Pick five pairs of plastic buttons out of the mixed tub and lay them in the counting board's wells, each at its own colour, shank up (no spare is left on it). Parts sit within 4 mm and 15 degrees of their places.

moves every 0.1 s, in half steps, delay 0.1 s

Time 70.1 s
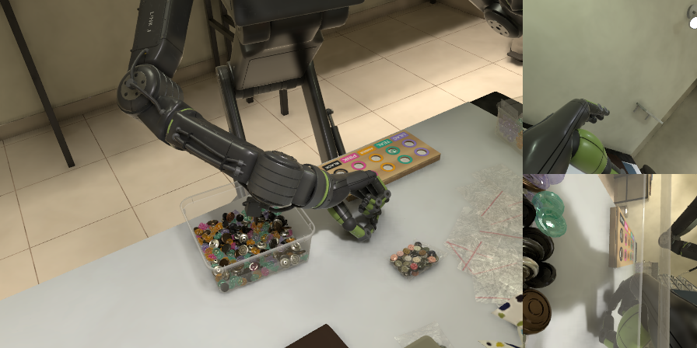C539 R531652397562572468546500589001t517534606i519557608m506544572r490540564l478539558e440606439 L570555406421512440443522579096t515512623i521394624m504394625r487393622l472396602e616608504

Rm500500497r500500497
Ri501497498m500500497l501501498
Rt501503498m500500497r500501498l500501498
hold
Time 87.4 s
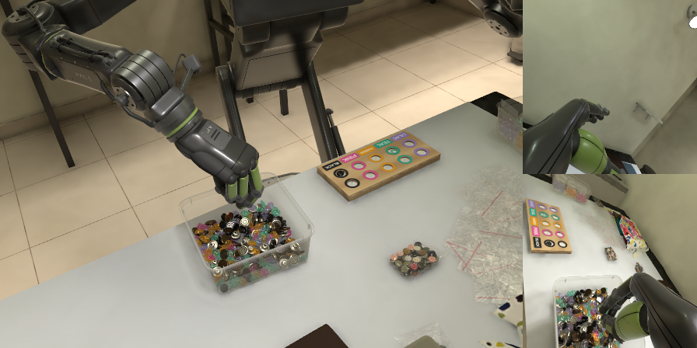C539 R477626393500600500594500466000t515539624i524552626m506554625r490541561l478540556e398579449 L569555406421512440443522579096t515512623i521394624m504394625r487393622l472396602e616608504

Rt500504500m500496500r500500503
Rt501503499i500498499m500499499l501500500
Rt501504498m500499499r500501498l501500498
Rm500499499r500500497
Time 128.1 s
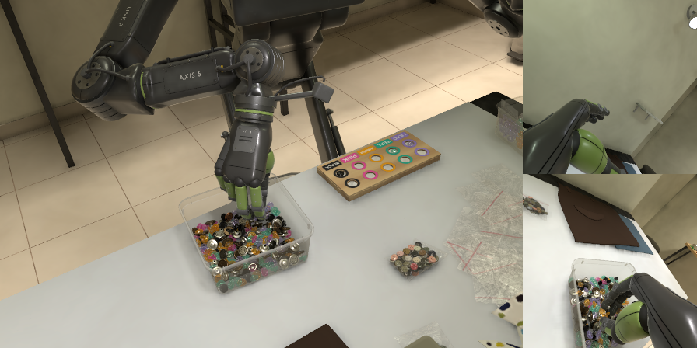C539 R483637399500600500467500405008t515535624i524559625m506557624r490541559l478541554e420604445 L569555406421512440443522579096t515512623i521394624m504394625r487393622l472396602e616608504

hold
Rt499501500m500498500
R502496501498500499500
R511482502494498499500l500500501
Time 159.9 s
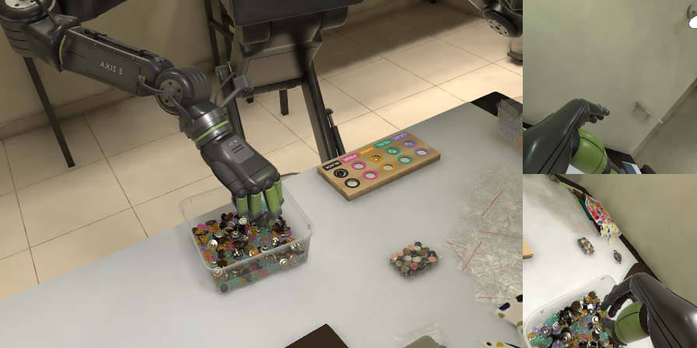C539 R488633390505598483575485436006t515535624i524557626m506555624r490542558l478541552e399572446 L569555406421512440443522579096t515512623i521394624m504394625r487393622l472396602e616608504

R603480519490500489500i499495498m500501500r500500501l501499501
R599506521500500496500r500500501e569528457
R594532525509500501500t502503500e578528458
R590548525519500507500i499498500l500500501e593522457
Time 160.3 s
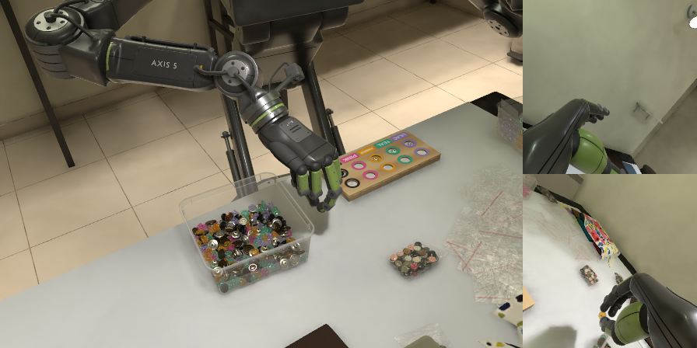C539 R510632394511597478574477436004t515536623i524555625m506556624r490542559l479540554e411578439 L569555406421512440443522579096t515512623i521394624m504394625r487393622l472396602e616608504

R586554527529502515500t501503500r500500501
R567548521526502515500
R546540516520500514500t499503499m500499500
R520532509
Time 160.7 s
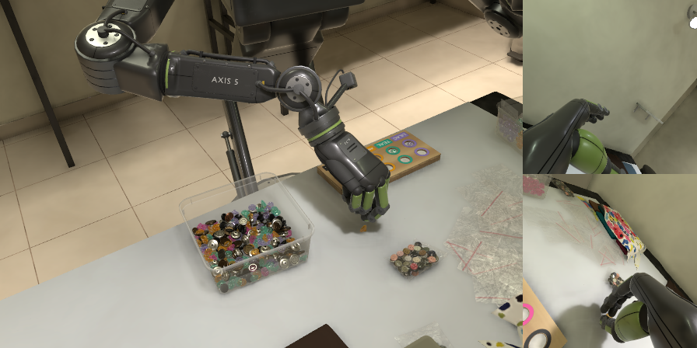C539 R526642399503600495574494433001t516538624i523553625m506556624r490542560l478540554e431582430 L570555406421512440443522579096t515512623i521394624m504394625r487393622l472396602e616608504

R504524505t499502501i501497501m500497501r500499506l501499505
R497516501
R497508501501500498500t500502501m500497501r500499504
Rt500501500i500498499m500499500l500500501
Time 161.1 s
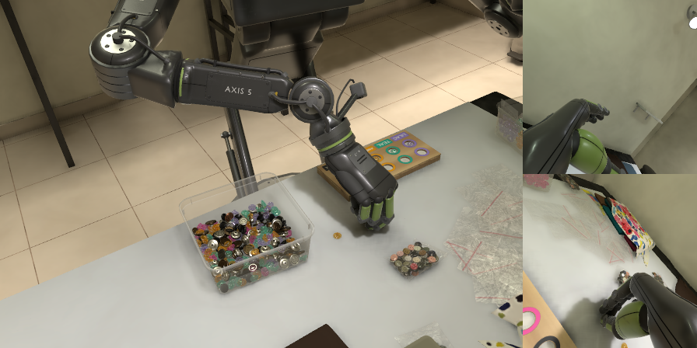C539 R529648400500600499575499433000t515540625i524551626m506553625r490541566l479539559e436585430 L569555406421512440443522579096t515512623i521394624m504394625r487393622l472396602e616608504

Rt501505499i499497499m500498499r500500498l500500499
Rm500498499r500500497l500500498
Rt501505498r500500497l500500497
Rr500500497
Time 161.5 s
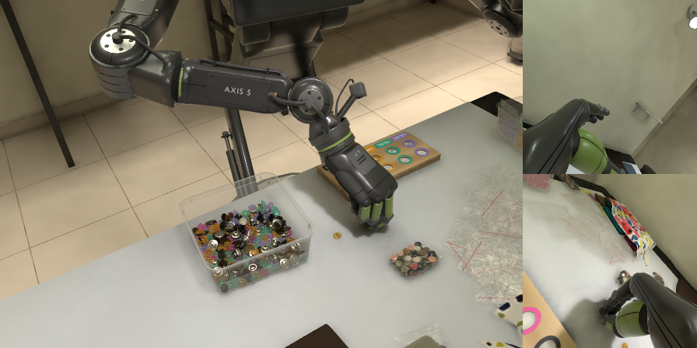C539 R529648400500600500575500433000t515541625i523550626m506551625r490540564l479539558e436585430 L570555406421512440443522579096t515512623i521394624m504394625r487393622l472396602e616608504

Rr500501498l500501498
Rt501504499
R499498502
Rr500500499
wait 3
R497490501500498500500
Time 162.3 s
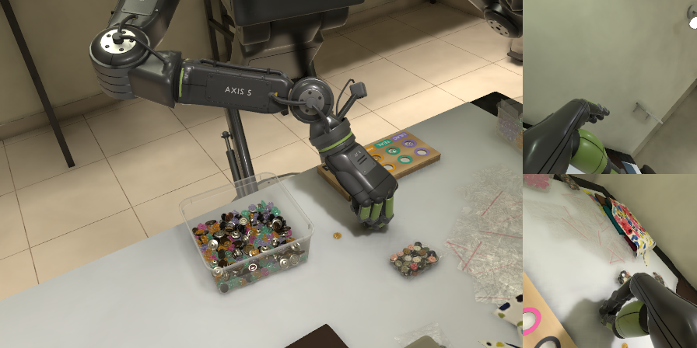C539 R529648400500600500574500433000t515541624i523550626m506551625r490541561l478540555e436585430 L570555406421512440443522579096t515512623i521394624m504394625r487393622l472396602e616608504

R496480500500496500500
R494468499500494500500
R493466500500492500500
R494470499500492500500
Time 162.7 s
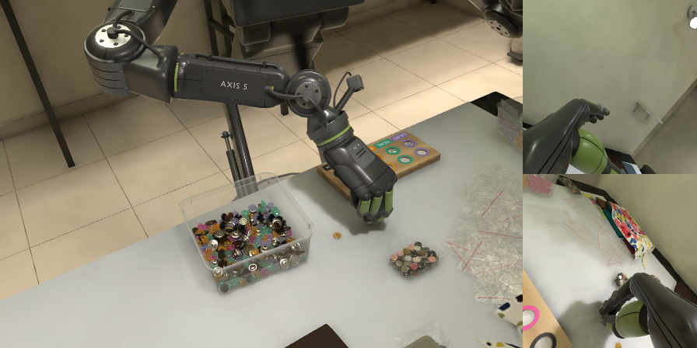C539 R528644400500600500577500436000t515541624i523550626m506551625r490541561l478540555e435583430 L570555406421512440443522579096t515512623i521394624m504394625r487393622l472396602e616608504

R494474499500494500500
R497484501
hold
hold
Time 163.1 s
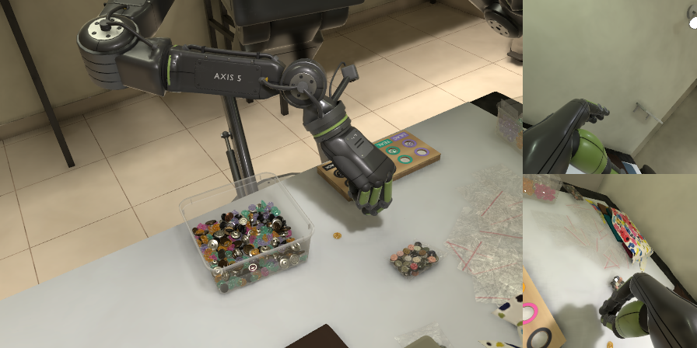C539 R527640400500600500579500439000t515541624i523550626m506551625r490541561l478540555e434580429 L570555406421512440443522579096t515512623i521394624m504394625r487393622l472396602e616608504

hold
Rt501502499i501502500
Rt500491502i501510502m499493493
Rt500474504i498535503m499487475r500500502
Rt498459501i495544500m500490460r500499503l500500502
Rt501464498i493538496m501501461r500498503l501499503
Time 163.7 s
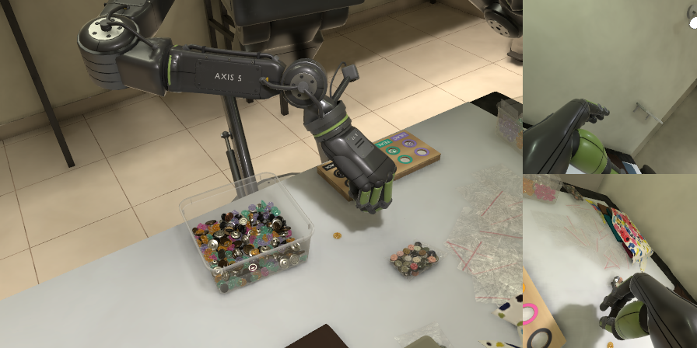C539 R528640400500600500579500439007t515531627i524564628m505543614r490541561l478540555e434580429 L570555406421512440443522579096t515512623i521394624m504394625r487393622l472396602e616608504

Rt501472495i495523495r500499503
Rt501484497i496511497l501499503
Rm500501498l500500502
Rr500501501
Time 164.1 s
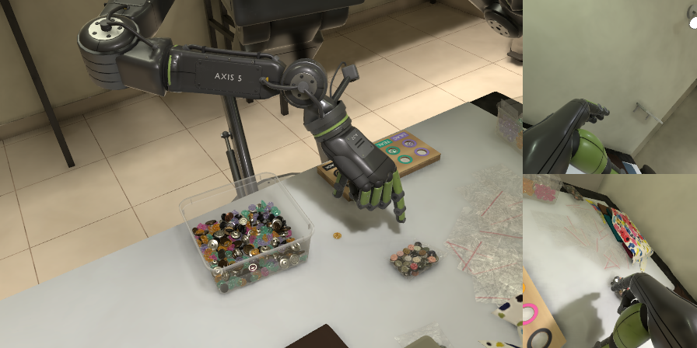C539 R528640400500600500579500439068t515491624i517605624m506543575r490539565l479539559e434580429 L570555406421512440443522579096t515512623i521394624m504394625r487393622l472396602e616608504

Ri499500500
R497498501t500515501i499489501
Rt500517499
R496500500500498500500t500514496i500487499
R494502499497498501500t500510490i500487489
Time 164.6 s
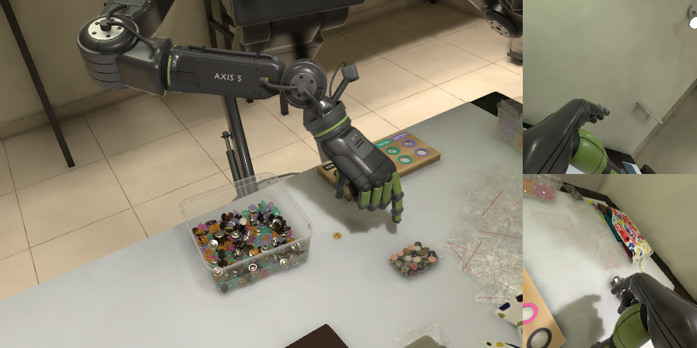C539 R527640399500600500579500439054t515501624i515596625m506544575r490540566l479539560e434580429 L570555406421512440443522579096t515512623i521394624m504394625r487393622l472396602e616608504

R491504499497498501500t501511485i501485483
R491506499499496502500t501512487i501489485
R489508498499494502500t501513492i502490493
R488508497497494501500i501490499
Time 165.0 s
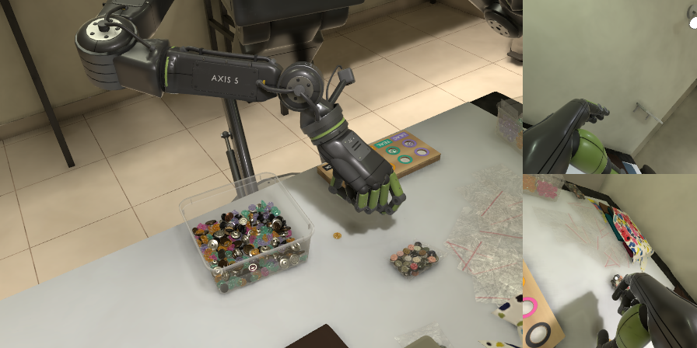C539 R526641399500600499580500440032t516514611i516579611m506544575r490540566l479539560e433580430 L570555406421512440443522579096t515512623i521394624m504394625r487393622l472396602e616608504

R486508496497494501500t500504499i500495500
R484510495497494501500t499500500i501495500
R484510495497494501500t500499500
R482510494499494502500t500502500
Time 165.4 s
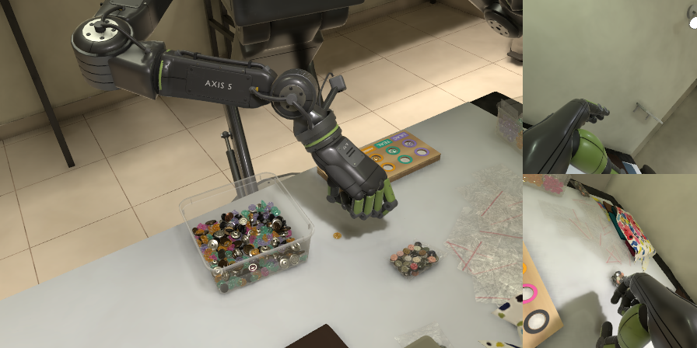C539 R523643398499600497583500444017t516524606i517569608m506544575r490540566l479539560e431581430 L570555406421512440443522579096t515512623i521394624m504394625r487393622l472396602e616608504

R482508494498494503500t501504500i500499500
R481508496496494502500t501500500i500499500
R481508496497494501500t500503499i500495498m500500498r500500499l500500498
R481508496497494501500t500501500i500499500m500500499r499500500l500500499
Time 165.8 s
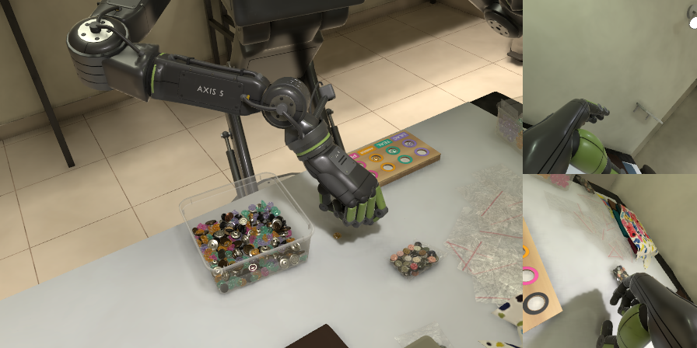C539 R520646396497600495585500448014t517526606i518566608m506544575r490540566l479539560e428581431 L570555406421512440443522579096t515512623i521394624m504394625r487393622l472396602e616608504

R482506494497494501500t500504499i500497499m500500498r500500499l500500499
R484504495499494502500t500500501i499502501m500500501r500500501l500500501e493492500
R486502496e493492500
R489502496498496499500e495496501
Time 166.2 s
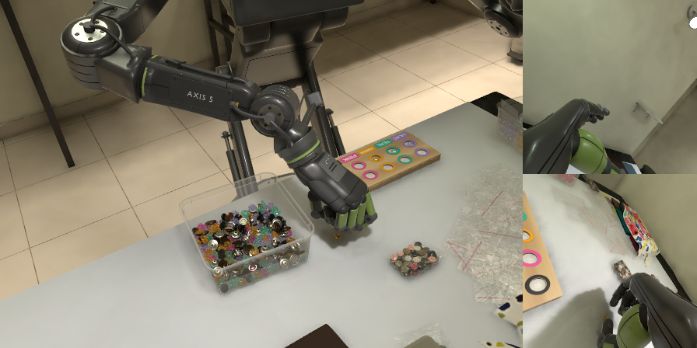C539 R516648395496600493588500452010t517529606i518564607m506544573r490540565l478539559e426580432 L569555406421512440443522579096t515512623i521394624m504394625r487393622l472396602e616608504

R489502498i500501500
R489502498499498502500
R491502499499498502500
hold
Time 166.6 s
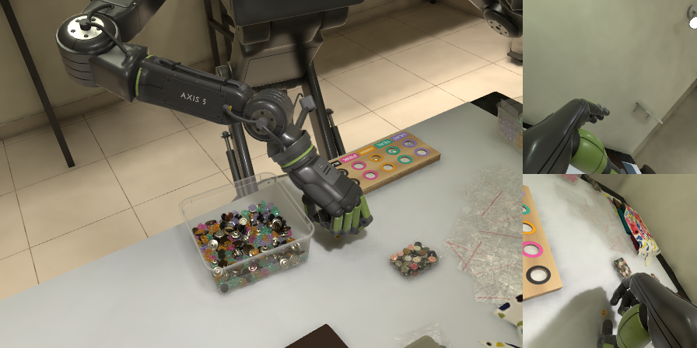C539 R514648394496600492589500454012t517528607i517566608m506544574r490540566l478539560e425580432 L569555406421512440443522579096t515512623i521394624m504394625r487393622l472396602e616608504

R497498501
hold
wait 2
R504504500
R507510500
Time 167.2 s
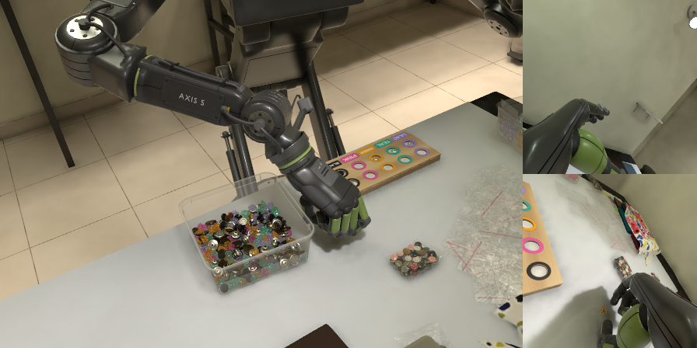C539 R513649394496600492589500455012t517528607i517566608m506544574r490540566l478539560e424579432 L569555406421512440443522579096t515512623i521394624m504394625r487393622l472396602e616608504

R506514501
R506514501
R504512500
R502508501
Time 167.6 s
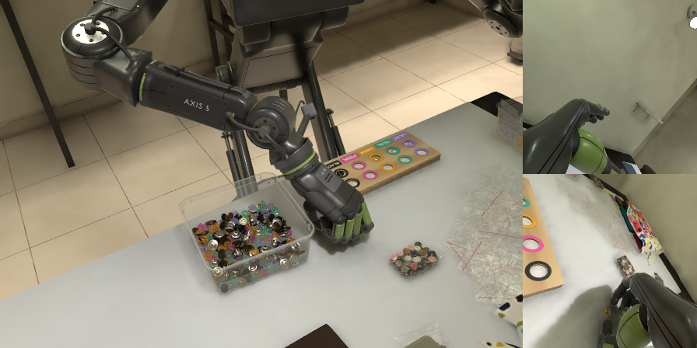C539 R515652393496600492589500454012t517528607i517566608m506544574r490540566l478539560e426581432 L570555406421512440443522579096t515512623i521394624m504394625r487393622l472396602e616608504

hold
R499500502
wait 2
R499500502t500505500i500496501
hold
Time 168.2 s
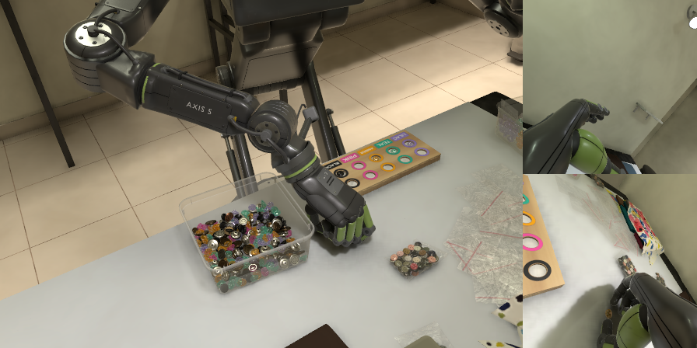C539 R515653393496600492589500454012t517528607i518566607m506544574r490540566l478539560e427582432 L569555406421512440443522579096t515512623i521394624m504394625r487393622l472396602e616608504

Ri500496501
Ri501495500
Rt501502499i501495500
Rt500498499i500495500
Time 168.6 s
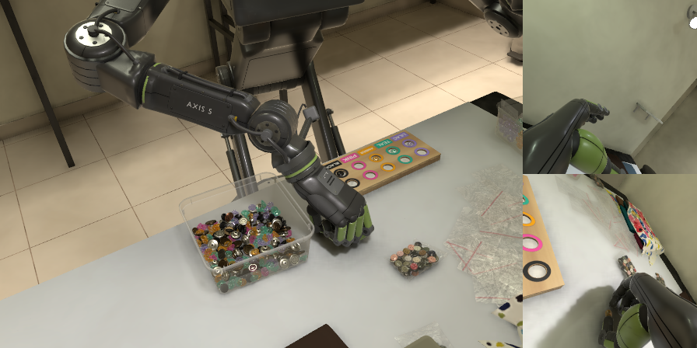C539 R515653393496600492589500455005t517532607i518561608m506543574r490540566l478539560e427582432 L570555406421512440443522579096t515512623i521394624m504394625r487393622l472396602e616608504

Rt500496500i500496501
Ri500496500
Ri500495500
hold
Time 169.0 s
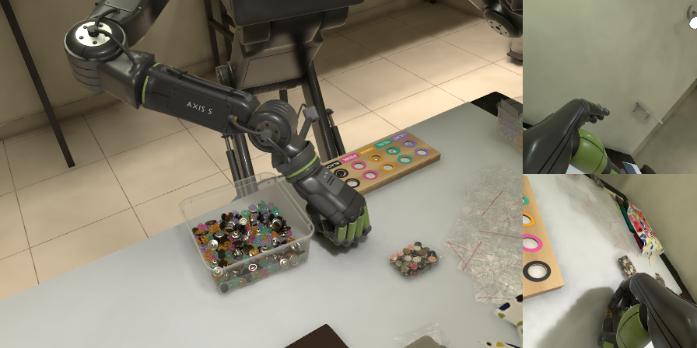C539 R515653393496600492589500455004t517530606i519556608m506543574r490540566l478539560e427582432 L570555406421512440443522579096t515512623i521394624m504394625r487393622l472396602e616608504

Rt500502499i500499499r500500499
Rt501506498i501498498m500500497r500500497l501500497
hold
Rt500504498i500497499m500500497r500500497
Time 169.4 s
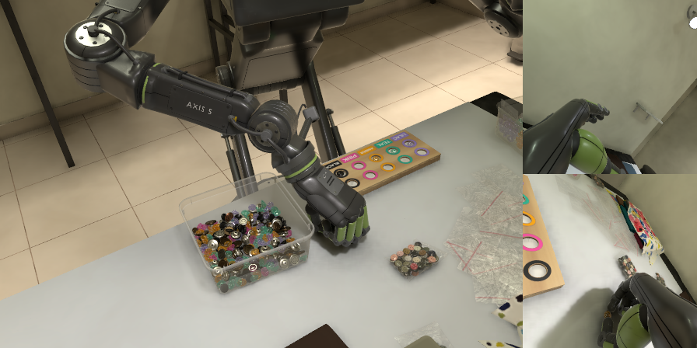C539 R515653393496600492589500454003t518531606i519554607m506544573r490540565l479539559e427582432 L569555406421512440443522579096t515512623i521394624m504394625r487393622l472396602e616608504

Rt499502498m500500497r500500497l500500498
Rm500500497r500500497l500500498
Rm500500497r500500497l500501498
hold
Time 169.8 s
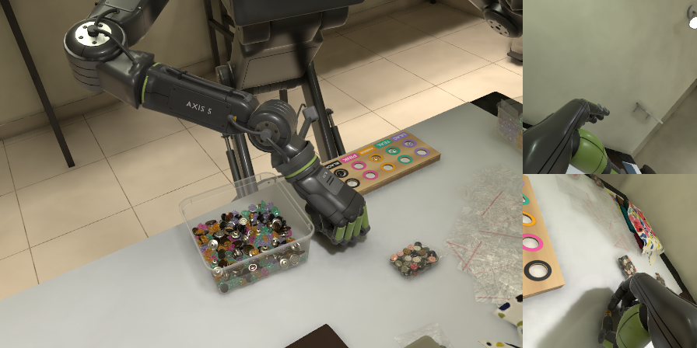C539 R515653393496600492589500454002t518532607i519555607m506544569r490540561l479539556e427582432 L569555406421512440443522579096t515512623i521394624m504394625r487393622l472396602e616608504

Rm500500497r500501498l500501498
hold
hold
R499496502m500501499r499501499l500501499
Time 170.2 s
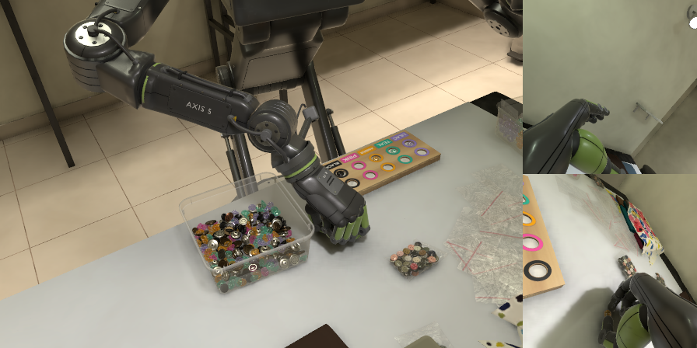C539 R515653393496600492589500455002t518532607i519555607m506544565r490541559l478541553e427582432 L569555406421512440443522579096t515512623i521394624m504394625r487393622l472396602e616608504

R499492502
R500488500
R500480500
R499474502
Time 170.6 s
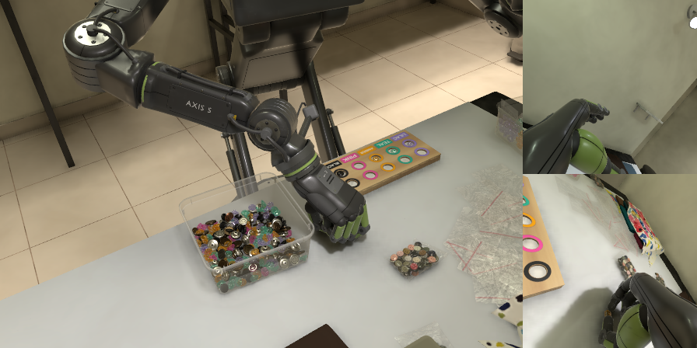C539 R515652393496600492589500454003t517532607i519555608m506545564r490542558l478542552e427582432 L570555406421512440443522579096t515512623i521394624m504394625r487393622l472396602e616608504

R499472502
R499474502
R499480502
hold
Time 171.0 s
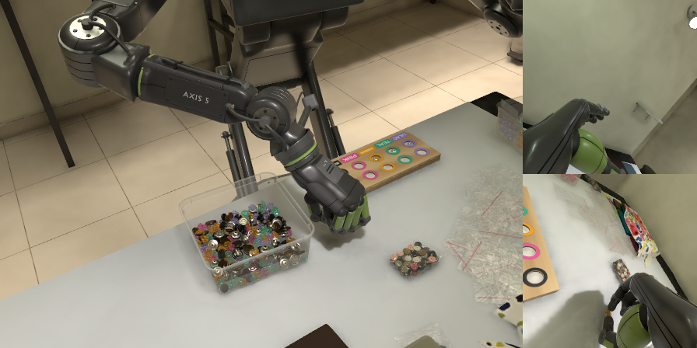C539 R515647393496600492589500454003t517532607i519555608m506545564r490542558l478542552e426579432 L569555406421512440443522579096t515512623i521394624m504394625r487393622l472396602e616608504

hold
hold
Ri501495497r500501499
R501498503
R511496513t500501499i501496498
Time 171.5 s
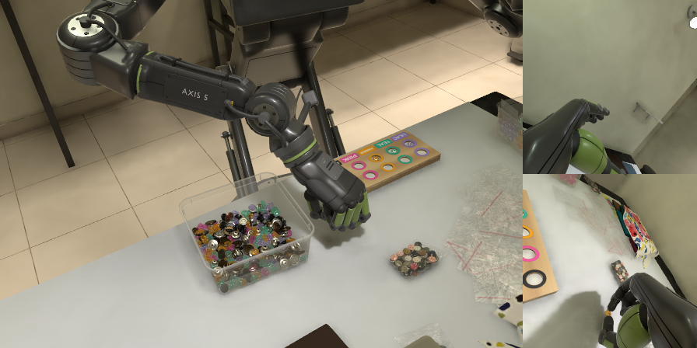C539 R515646393496600492589500455003t517532607i519555608m506545564r490542558l478542552e425579432 L570555406421512440443522579096t515512623i521394624m504394625r487393622l472396602e616608504

R521496527501500498500m500500501r500500501l501499501
R540496547504500498500
R554494562t499500499m500500502r500499502e534506490
R562492572503500499500
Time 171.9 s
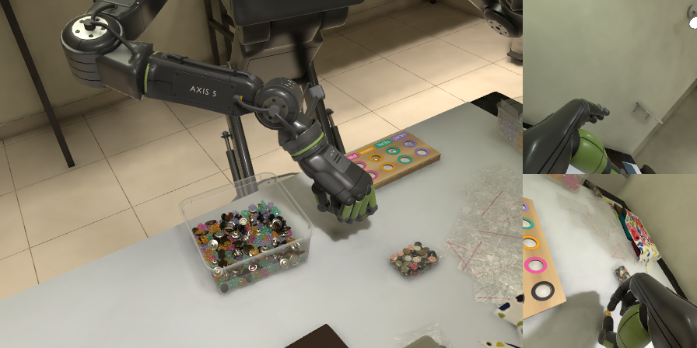C539 R520645399497600494589500454003t518532607i519555608m506545565r490542558l479541553e428580431 L569555406421512440443522579096t515512623i521394624m504394625r487393622l472396602e616608504

R566492574504500498500i500497498l500500501
R565494575505500499500t500501499m500499501r500500501
R560496575505498499500
R550498573504498498500
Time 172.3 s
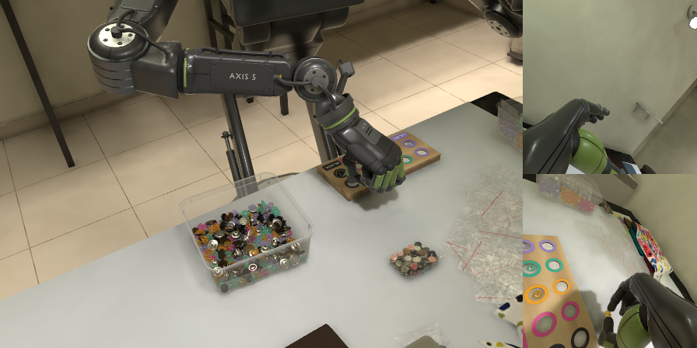C539 R534644415498600497589500454003t517531607i519554608m506544567r490541559l478541554e438583429 L570555406421512440443522579096t515512623i521394624m504394625r487393622l472396602e616608504

R534500569504500498500m500500501
R517502554
R505502535501500498500e509506501
R499502518
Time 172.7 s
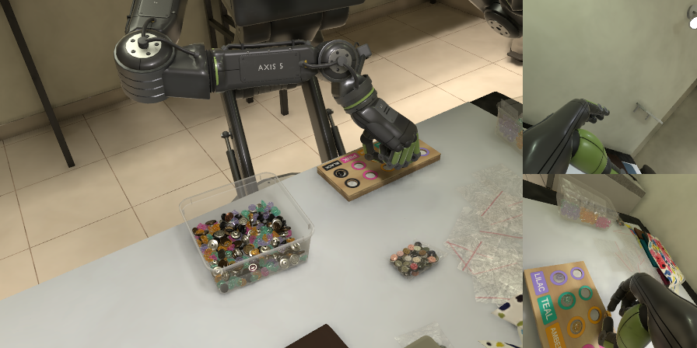C539 R543644429499600500589500455003t517531607i519554608m506544568r490541560l478541554e445587429 L570555406421512440443522579096t515512623i521394624m504394625r487393622l472396602e616608504

hold
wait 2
R499498502
R499500502
R501506503
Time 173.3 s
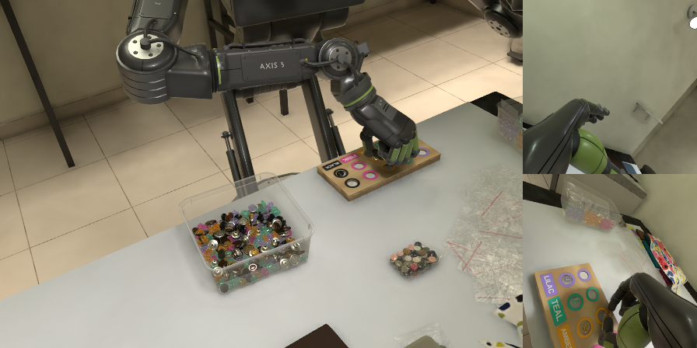C539 R543645431500600500589500455003t517531607i519554608m506544568r490541560l478541554e446587429 L570555406421512440443522579096t515512623i521394624m504394625r487393622l472396602e616608504

R501512503
R502514501
R500512500
R499508502
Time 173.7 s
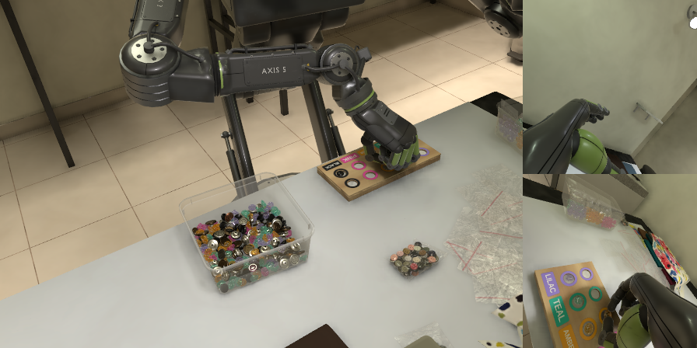C539 R543647431500600500589500455003t517531607i519554608m506544568r490541560l478541554e446589430 L570555406421512440443522579096t515512623i521394624m504394625r487393622l472396602e616608504

R497504501
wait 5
R497498501
hold
hold
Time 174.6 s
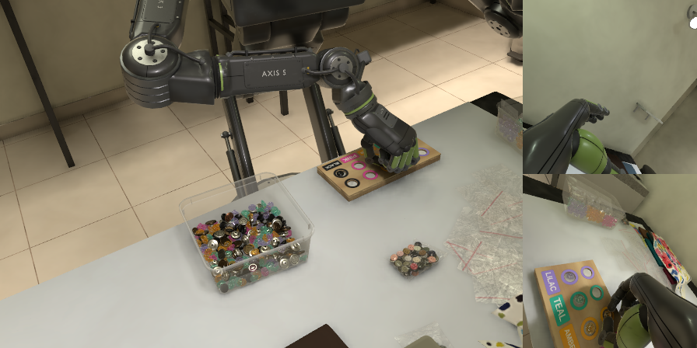C539 R543649431500600500589500455003t517531607i519554608m506544568r490541560l478541554e446590430 L570555406421512440443522579096t515512623i521394624m504394625r487393622l472396602e616608504

hold
R497498501t500501500i500499500
Rt499500500i500499500
Rt500497500i500502500
Rt500495501i500505499
Rt500496500i499509500m500500502r500500502l500500501
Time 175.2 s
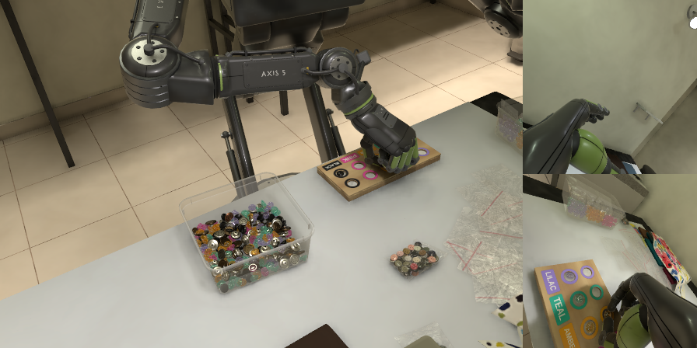C539 R543649431500600500589500455004t517530607i519555608m506544568r490541560l478541554e446590430 L570555406421512440443522579096t515512623i521394624m504394625r487393622l472396602e616608504

Rt501501499i499508500m500499503r500499503l500500502
Rm500500504r500499504
Rm500500504r500499503l500500502
Rr500500502
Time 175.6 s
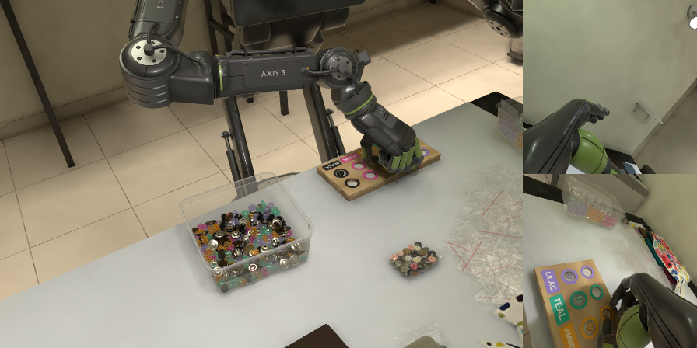C539 R543649431500600500589500455010t517529606i518564607m506543571r490540563l478541556e446590430 L570555406421512440443522579096t515512623i521394624m504394625r487393622l472396602e616608504

Rr500500502l500500502
hold
Rm500500501
R499496502l501498501
hold
R499492502l501499501
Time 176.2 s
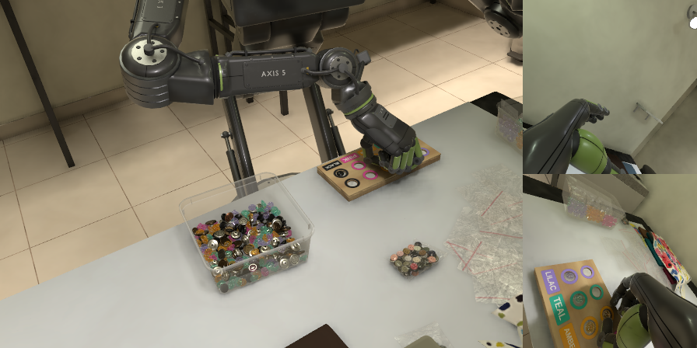C539 R543649431500600500589500455009t518529606i518565607m506543574r490540566l478541558e446590430 L570555406421512440443522579096t515512623i521394624m504394625r487393622l472396602e616608504

R497486501
R495478501
R491472504
R489468507
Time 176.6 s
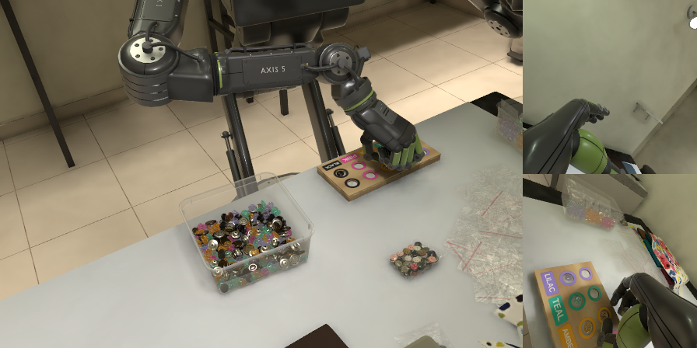C539 R543646431500600500589500455009t518529606i518565607m506543574r490540566l479539559e446589430 L570555406421512440443522579096t515512623i521394624m504394625r487393622l472396602e616608504

R489468507
R491474507
hold
R497496501
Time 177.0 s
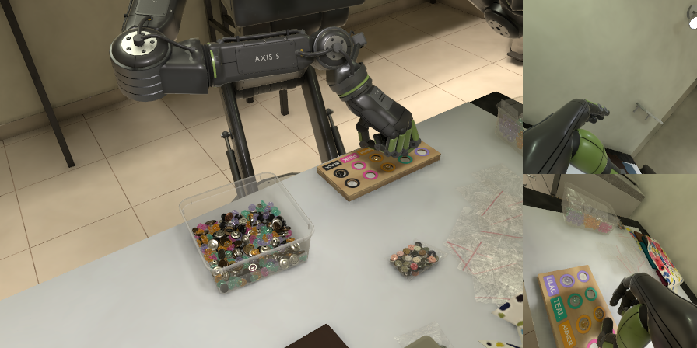C539 R541640432500600500589500455009t518529606i518565607m506543574r490540566l479539559e444586429 L570555406421512440443522579096t515512623i521394624m504394625r487393622l472396602e616608504

R497498501
hold
Rt500499502i499501503
Rt500493509i499509511m499501511
Rt501482517i500523517m498515535
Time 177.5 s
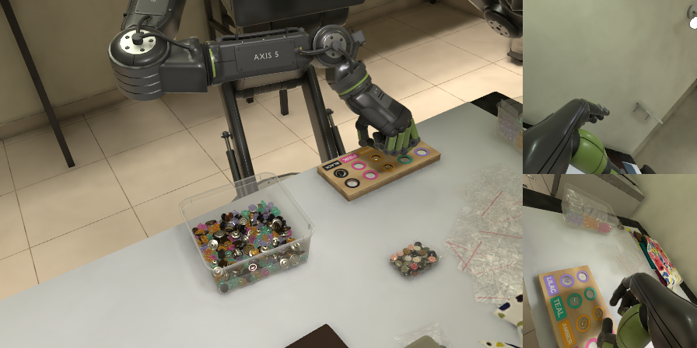C539 R541640432500600500589500455011t518528607i517566610m506543575r490540566l479539559e444585429 L570555406421512440443522579096t515512623i521394624m504394625r487393622l472396602e616608504

Rt500470515i504533512m499537546
Rt499470507i507528504m500557535
Rt498479500i506513500m502542514
Rt498490499i503505500m502525502
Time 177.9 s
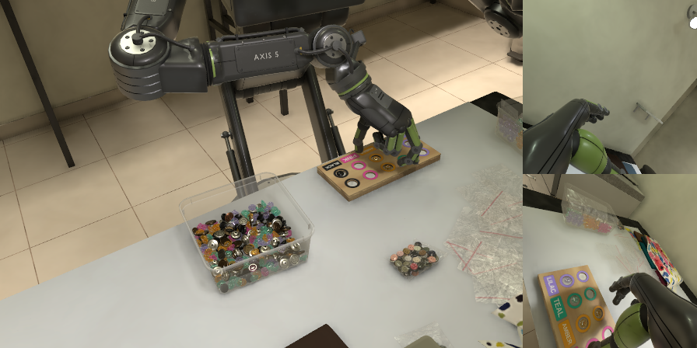C539 R541640432500600500589500455085t517496624i522603625m505589625r490540566l479539559e444585429 L570555406421512440443522579096t515512623i521394624m504394625r487393622l472396602e616608504

Rt498495499i501502500m501511500
hold
Ri500501500
hold
R496498500t500508502i500494501m500496500
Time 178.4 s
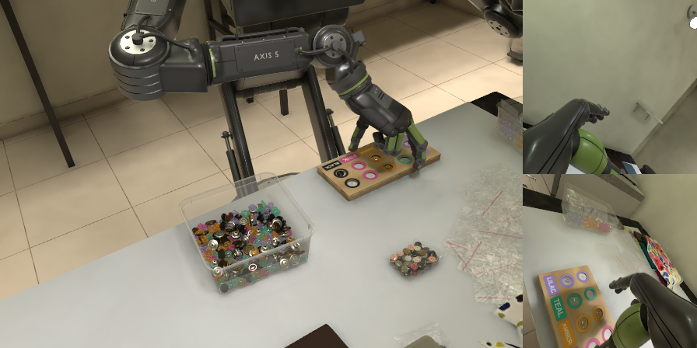C539 R541640432500600500589500455096t515488623i524605624m507606626r490540566l479539559e444585429 L570555406421512440443522579096t515512623i521394624m504394625r487393622l472396602e616608504

R486494485493504491500t500517502i500487501m500488500
R473488468485508482500t500516501
R453482447474512473500t500511500i500494499m500489500
R435478429468516467500t500509500i500493499m500489500e399518538
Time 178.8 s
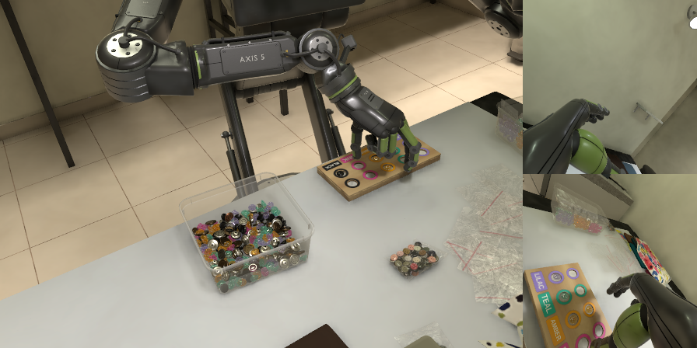C539 R537638427508599492587489452073t515505625i524592626m507595626r490540566l479539559e438587430 L570555406421512440443522579096t515512623i521394624m504394625r487393622l472396602e616608504

R425474423471520471500t500513500i500490500m500488500e401510542
R421474421474520480500t500512500i500490500m500488500e415498538
R420474423484520491500t500510500i500489500m500488500e430488533
R416474425492520498500t500509500i500489500m500487500e440474527
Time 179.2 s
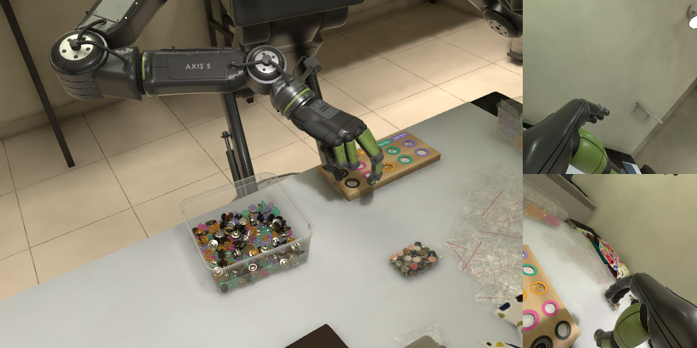C539 R521633409522593469575464445047t515518625i523581626m506580626r490540566l479539559e418588438 L569555406421512440443522579096t515512623i521394624m504394625r487393622l472396602e616608504

R412474429496520502500t500502500i500489500m500494500
R409476435498520503500t500503500i500494500m500495500
R407482438508520507500t500505499i500497499m500496499
R405492441519520511500t500502500m500498500
